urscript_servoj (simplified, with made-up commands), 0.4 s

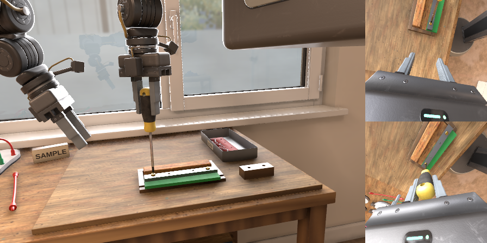R joints 107 -16 -121 79 -58 22 -109, 498 79 944, 0 0 -100, -90 -43 0, 33. L joints 86 36 -103 79 -63 26 26, 553 216 890, -17 -45 -88, -94 35 0, 56. Torso joints 751. Camera -41 326 1048, 82 -52 -23, -54 -84 -5
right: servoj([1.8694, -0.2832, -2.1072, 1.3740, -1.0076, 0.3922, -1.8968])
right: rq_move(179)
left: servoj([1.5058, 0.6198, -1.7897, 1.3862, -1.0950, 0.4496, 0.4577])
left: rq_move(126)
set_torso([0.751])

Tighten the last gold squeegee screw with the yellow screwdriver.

right: servoj([1.8934, -0.3019, -2.1750, 1.3853, -0.9253, 0.4245, -2.4464])
right: rq_move(252)
left: servoj([1.5063, 0.6186, -1.7899, 1.3848, -1.0955, 0.4501, 0.4576])
